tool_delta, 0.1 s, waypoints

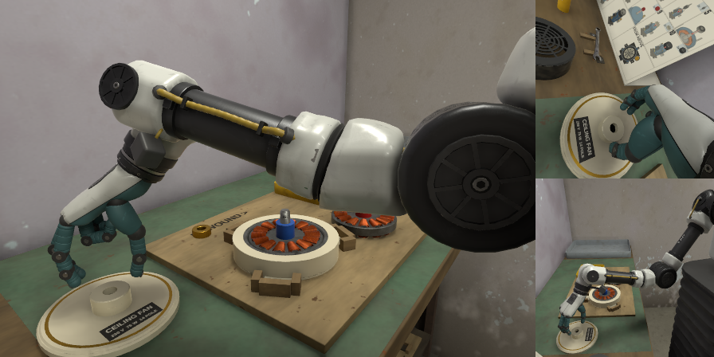R -211 233 389, 0 100 0, -99 0 -15, 57, tips 15 11 124, 24 83 126, 6 83 126, -10 40 66, -21 39 60. Base. Camera 295, -1 29 96, 100 3 0

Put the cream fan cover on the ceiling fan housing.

R500500533499500501499t500500500i500500500r500500499l500500500 B500500500
